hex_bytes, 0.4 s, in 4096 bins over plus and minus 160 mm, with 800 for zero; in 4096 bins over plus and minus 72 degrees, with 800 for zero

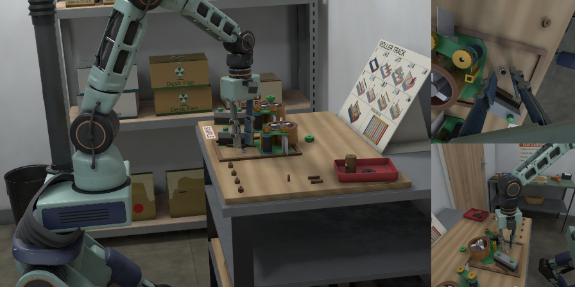R 51 555 1753, 0 100 0, -80 0 -60, 29. Base. Camera 614, -2 31 95, 100 5 0

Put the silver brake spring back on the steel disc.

80A7F98D2800800800C9A800800800
